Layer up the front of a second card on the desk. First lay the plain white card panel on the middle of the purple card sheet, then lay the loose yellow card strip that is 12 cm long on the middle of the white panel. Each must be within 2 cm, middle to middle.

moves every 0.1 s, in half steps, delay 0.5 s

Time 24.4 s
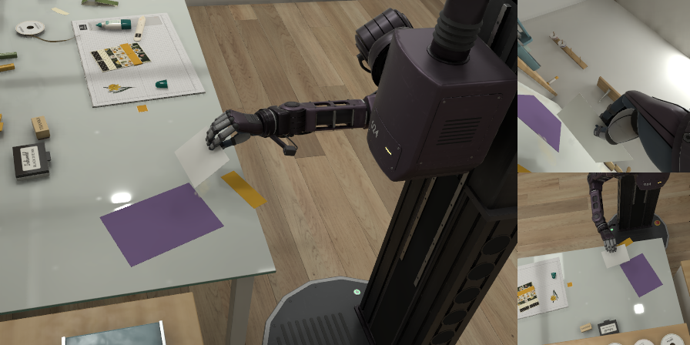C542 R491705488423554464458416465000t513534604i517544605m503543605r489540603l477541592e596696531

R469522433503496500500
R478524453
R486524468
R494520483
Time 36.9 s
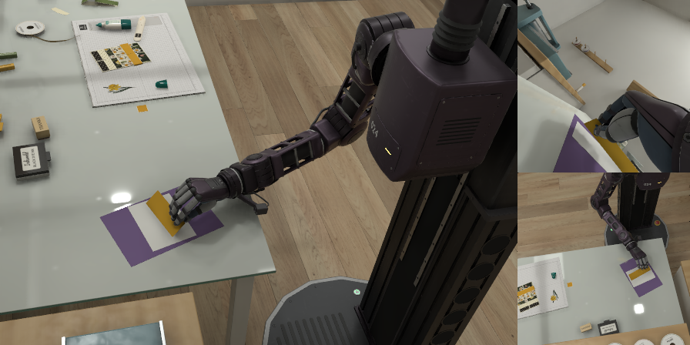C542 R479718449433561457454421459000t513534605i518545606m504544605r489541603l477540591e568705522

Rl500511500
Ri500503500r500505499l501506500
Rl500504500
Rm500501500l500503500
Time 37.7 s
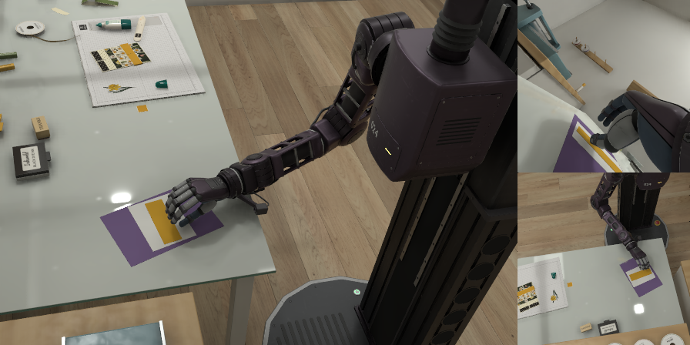C542 R479718449433561457454421458023t513521605i518557605m504556605r489557602l477557592e568705522

R494504497501500484500
R488504495502500480500
R493504496501500482500
R501502501
R516494509501500496500e494486527
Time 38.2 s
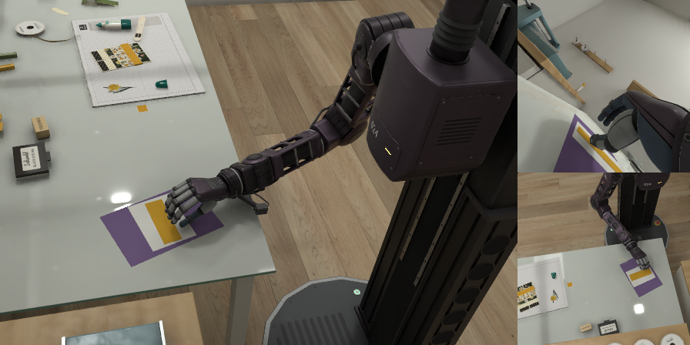C542 R479718449434562457453422459024t513521605i518557605m504557605r489558602l477559592e566704524

R528482517e502480537
R532466524
R536450525
R535446524
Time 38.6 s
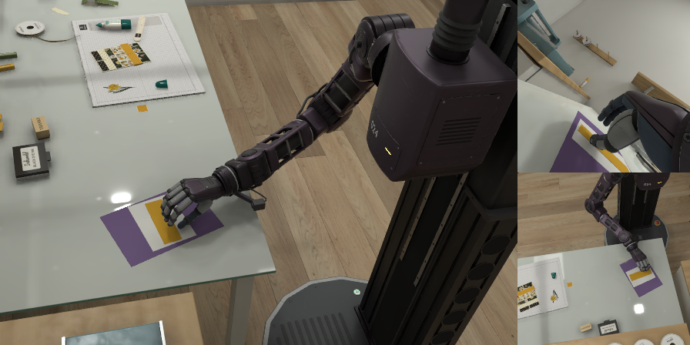C542 R478719449443570458444429458024t513521605i518557605m504557605r489558602l477559592e558701529

R529454519
R517468511
R507486504
hold
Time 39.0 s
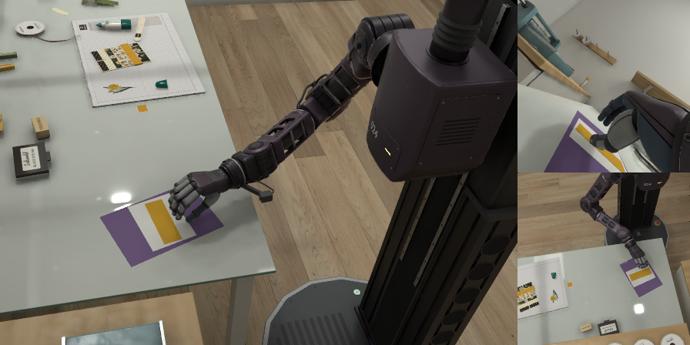C542 R484713454443571458443429458024t513521605i518557605m504557605r489558602l477559592e559695538

hold
R509492505499500501500t500495500i500505500m500505500r500505500l500505500
R520482513496500504500t500483499i500517500m500514500r500517500l500516500
R536466525495500509500t500473499i500527500m500526500r501526500l500521497
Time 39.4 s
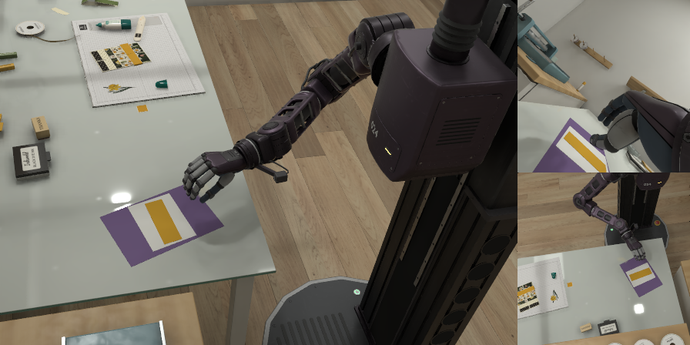C542 R488706457443571458443430458024t513521605i518557605m504557605r489558602l477559592e559691544

R550456535493500510500t500476499i500526499m500524501r501526500l500518495e571480527
R556450540492500512500t500483498m500518499l501510496e586476527
R554452539492500512500e590474520
R544462529495500509500m500504499l500506497e577478511
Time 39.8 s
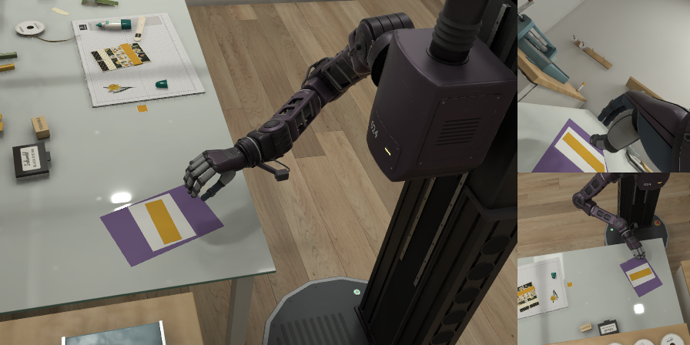C542 R490705458443570458444429458029t513519605i518560605m504560605r489561602l477562592e561690545

R528476520495500506500l499505498e559488500
R512490508e534498496
hold
hold
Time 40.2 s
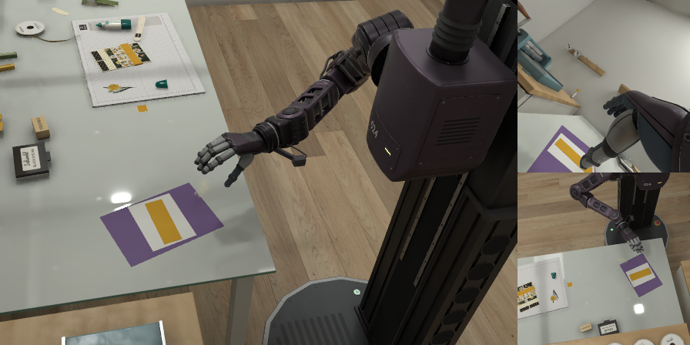C542 R499696465438564454449423462081t513491604i518589604m503587606r490589602l477582589e577685551

hold
hold
hold
hold
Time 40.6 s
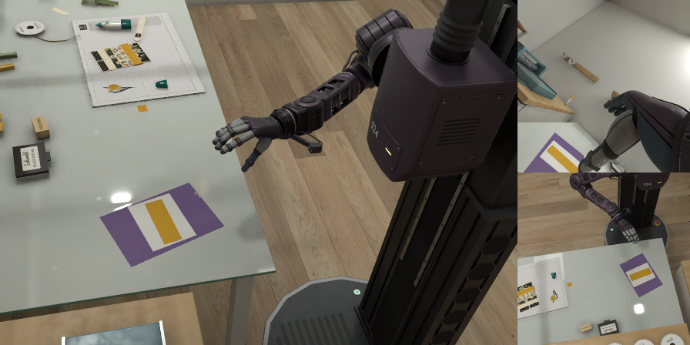C542 R505691469436560452452420464081t513489603i518589604m503590605r490590602l477586587e585683551

hold
hold
hold
hold
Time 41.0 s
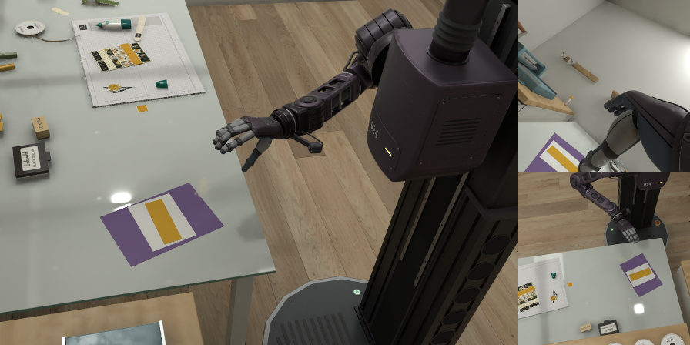C542 R505691469436560452452420465081t513489603i518589604m503590605r490590602l477587586e585683551

hold
hold
hold
hold
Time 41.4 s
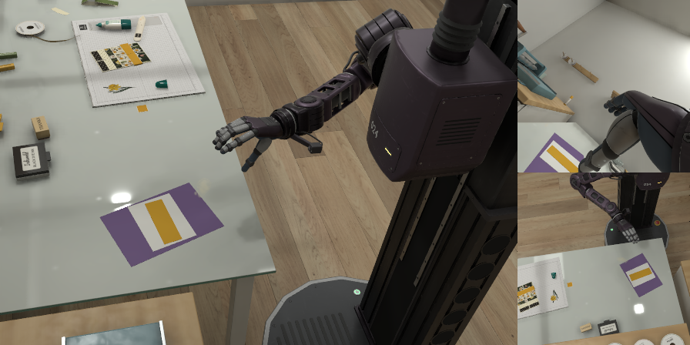C542 R505691469436560452452420465081t513489603i518589604m503590605r490590602l476587586e585683551

hold
hold
hold
hold
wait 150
done
